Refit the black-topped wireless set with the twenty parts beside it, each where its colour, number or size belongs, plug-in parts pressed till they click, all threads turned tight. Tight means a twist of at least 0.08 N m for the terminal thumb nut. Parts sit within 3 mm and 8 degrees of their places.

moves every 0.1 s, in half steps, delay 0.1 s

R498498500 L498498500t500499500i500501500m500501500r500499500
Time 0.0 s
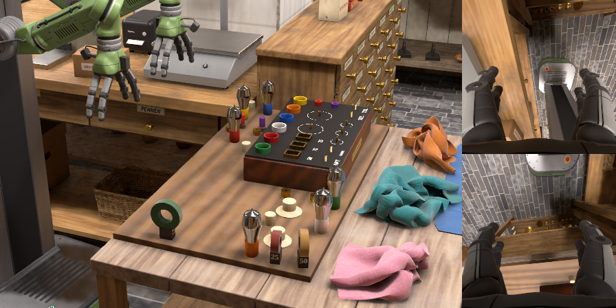C525 R428666687500600500548500588126t518426647i518574647m482574647r482426647e358628708 L460666768500600500452500412126t518574647i518426647m482426647r482574647e394630797

R500492494t500506500i500494500m500494500r500506500 Lt500494500i500506500m500506500r500494500
R503482482t500512500i500489500m500489500r500511500 Lt500488500i500512500m500512500r500488500
R508478458t500511500i500489500m500489500r500511500e523488483 L498500502t500489500i500512500m500512500r500488500
R514484431t500509499i500489499m500490499r500510499e534490472 Lt500491500i500511500m500511500r500489500
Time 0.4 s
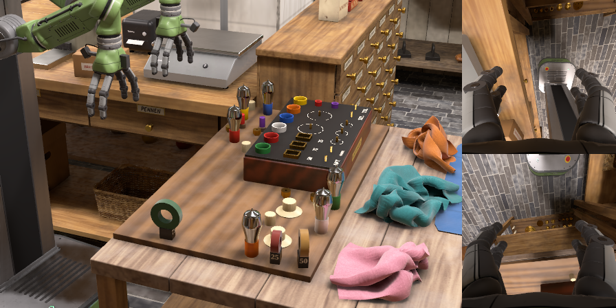C525 R429664683500600500548500588111t518437647i518564647m482564647r482437647e360626706 L460666768500600500452500412110t518563647i518437647m482437647r482563647e394630797

R519494419t500506500i500489500m500489500r500511500e538494466 Lt500494500i500511500m500511500r500489500
R517504423t500505500i500489500m500489500r500511500 Lt500495500i500511500m500511500r500489500
R511512443t500506500i500488500m500488500r500512500 Lt500495500i500511500m500511500r500489500
R506518468t500507500i500489500m500489500r500511500 Lt500493500i500511500m500511500r500489500
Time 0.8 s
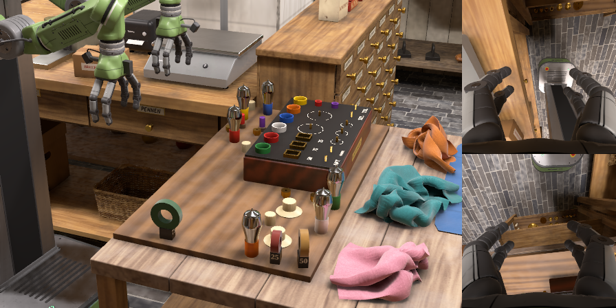C525 R433664668499600501548500588090t518444647i518550647m482551647r482449647e367626700 L460666768500600500452500412090t518556647i518450647m482450647r482550647e394630797

R501516490t500508500i500489500m500489500r500511500 Lt500492500i500511500m500511500r500489500
Rt500508500i500488500m500488500r500512500 Lt500491500i500512500m500512500r500488500
Rt500508500i500488500m500488500r500512500 Lt500491500i500512500m500512500r500488500
Rt500509500i500488500m500488500r500512500 Lt500491500i500512500m500512500r500488500
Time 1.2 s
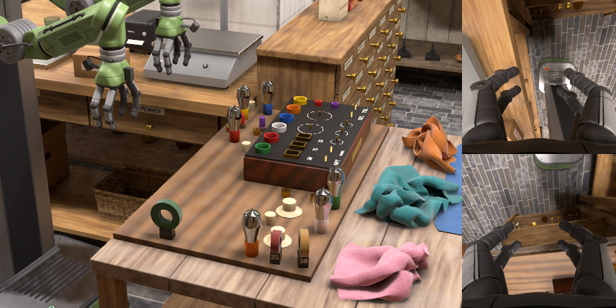C525 R433666667500600500548500588069t518453647i518538647m482539647r482461647e368627699 L460666768500600500452500412069t518547647i518462647m482462647r482538647e394630797

Rt500509500i500495500m500495500r500505500 Lt500492500i500505500m500505500r500495500
Rt500511500i500495500m500495500r500505500 Lt500490500i500505500m500505500r500495500
Rt500512500m500497500r500503500 Lt500488500
R498498500t500507499i500487497m500487497r500513497 Lt500492499i500514497m500514497r500486497
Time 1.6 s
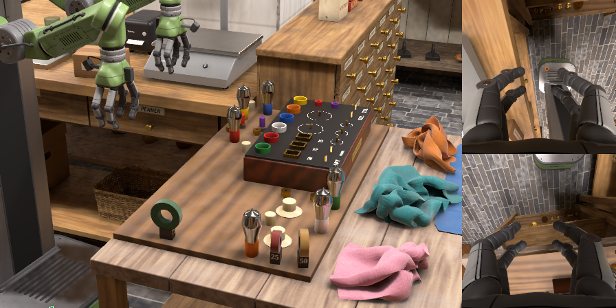C525 R433666667500600500548500588046t518467647i518530647m482530647r482470647e368627699 L460666768500600500452500412046t518533647i518471647m482471647r482529647e394630797

R498490500t500501500i500498500m500498500r500502500e498488500 L498490502t500498500i500501500m500501500r500499500e500492500
R498480500t500505499i500494499m500494499r500506499e498476500 L498478500t500495499i500505499m500505499r500495499e502480500
R498474502t500502500i500505501m500505501r500495501e500474500 L498474500t500499500i500495501m500495501r500505501e502476500
R498484502e500486500 L498484500t500499500e500484500
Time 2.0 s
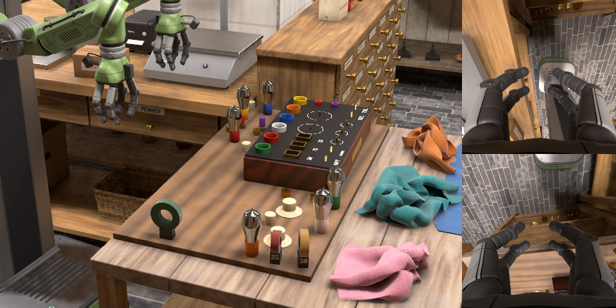C525 R433663666500600500548500588035t518473646i518524646m482524646r482476646e368624699 L460663768500600500452500412035t518527646i518476646m482476646r482524646e394627797

hold
Rm500502500r500498500
hold
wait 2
B501498500
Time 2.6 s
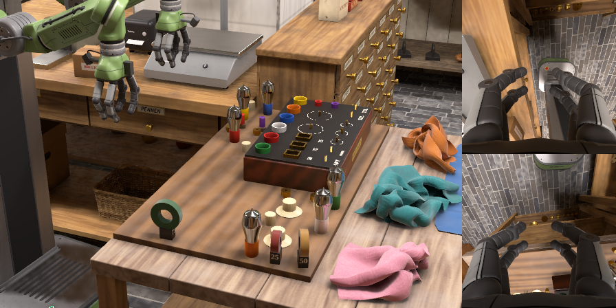C525 R433662667500600500548500588040t518472646i518528646m482528646r482472646e368623699 L460662768500600500452500412039t518528647i518473647m482473647r482527647e394626797

B504494501
B509488502
B514481502
B518475503
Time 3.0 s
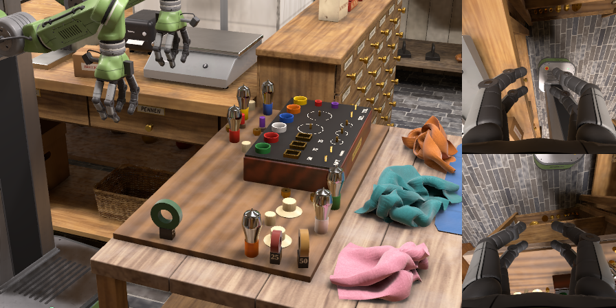C525 R434662664500600500548500588040t518472646i518528646m482528646r482472646e369623694 L460662765500600500452500412039t518528647i518473647m482473647r482527647e394626792

B521469504
B525464505
B528459505
B531455505
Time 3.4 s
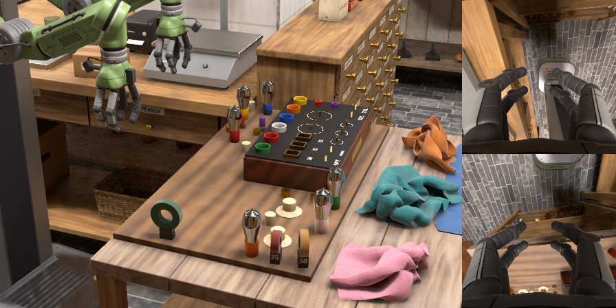C525 R437662648500600500547500588040t518472646i518528646m482528646r482472646e371623677 L462662750500600500453500412039t518528647i518473647m482473647r482527647e396626775

B534451506
B537447507
B539444507
B541442507
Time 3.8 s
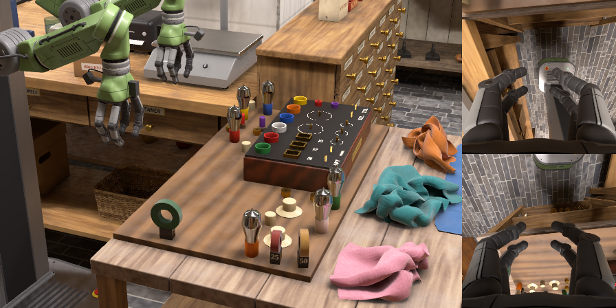C525 R442662625500600500545500589040t518472646i518528646m482528646r482472646e376623651 L465662727500600500455500411039t518528647i518473647m482473647r482527647e398626750

B543440508
B544438508
B543437508
B543438508
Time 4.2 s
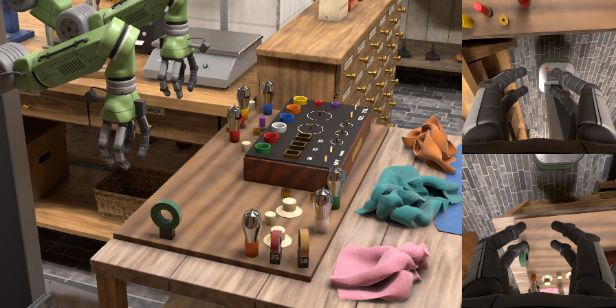C525 R449663596500600500543500590040t518472646i518528646m482528646r482472646e382623621 L470662699500600500457500410039t518528647i518473647m482473647r482527647e402626720

B543439508
B543440507
B541441507
B539443507
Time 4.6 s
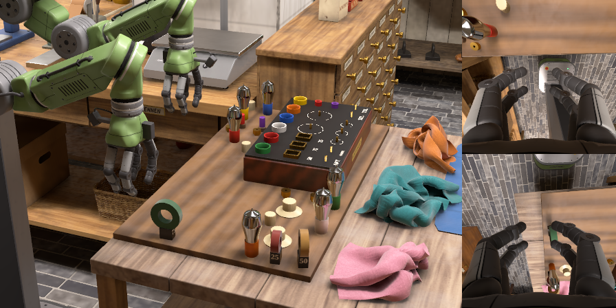C525 R456662567500600500541500591040t518472646i518528646m482528646r482472646e389623592 L474662671500600500459500409039t518528647i518473647m482473647r482527647e407626691

B537446507
B535450506
B532455506
B529459505
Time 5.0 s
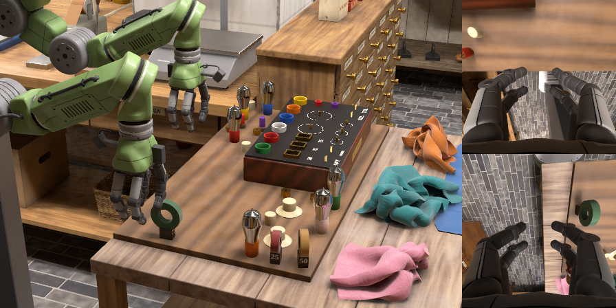C525 R462663543500600500540500592040t518472646i518528646m482528646r482472646e394623567 L479662646500600500460500408039t518528647i518473647m482473647r482527647e411626667

B526463505
B522468504
B518474503
B514480502
